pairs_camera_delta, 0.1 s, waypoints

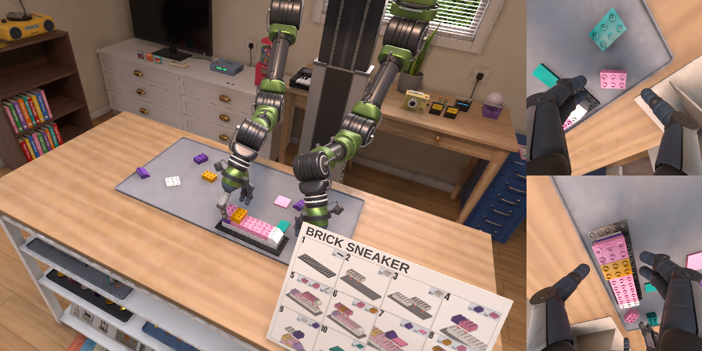R -85 95 1026, -5 78 62, 61 -47 64, 70, tips 0 -44 145, 12 43 147, -12 43 147. L 127 193 953, -8 77 63, 32 62 -72, 76, tips 0 47 146, 12 -46 147, -12 -46 147. Base. Camera 1662, 8 -79 -61

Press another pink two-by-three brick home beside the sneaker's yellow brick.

R: position x=-26 y=-19 z=+1 rotation rx=-4.7 ry=+15.2 rz=+11.7 grip=+7 thumb thumb_x=+0 thumb_y=-4 thumb_z=+0 index index_x=+0 index_y=+3 index_z=+0 middle middle_x=+0 middle_y=+3 middle_z=+0 | L: position x=+0 y=+1 z=+0 rotation rx=-0.1 ry=-0.4 rz=-0.3 grip=+1 thumb thumb_x=+0 thumb_y=+1 thumb_z=+0 index index_x=+0 index_y=+0 index_z=+0 middle middle_x=+0 middle_y=+0 middle_z=+0 | base forward=+0 left=+0 turn_left=+0.0
